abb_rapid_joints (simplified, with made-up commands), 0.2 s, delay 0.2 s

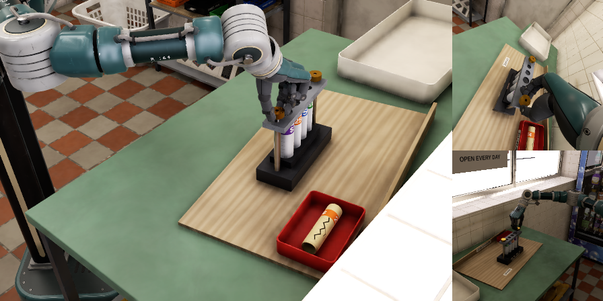R joints 90 65 -89 68 116 -67 -50, 602 -384 185, -1 -1 -100, 67 75 -1, 20, tips 15 30 124, 24 65 125, 7 64 125, -10 43 56, -22 42 51. Torso joints 693. Base. Camera 530 -1219 748, -3 79 -61, 100 -1 -5
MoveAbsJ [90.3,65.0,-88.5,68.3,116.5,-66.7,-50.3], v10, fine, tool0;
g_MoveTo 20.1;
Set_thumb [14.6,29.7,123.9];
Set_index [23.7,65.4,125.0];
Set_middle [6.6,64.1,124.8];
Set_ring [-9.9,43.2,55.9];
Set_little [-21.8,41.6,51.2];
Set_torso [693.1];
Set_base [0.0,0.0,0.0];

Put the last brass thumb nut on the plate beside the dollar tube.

MoveAbsJ [89.6,64.8,-88.5,68.0,116.6,-66.1,-50.6], v20, fine, tool0;
g_MoveTo 5.1;
Set_thumb [16.2,44.8,119.6];
Set_index [22.5,58.1,123.1];
Set_middle [6.3,56.4,121.9];
Set_ring [-10.0,43.5,55.6];
Set_little [-21.4,41.6,51.2];
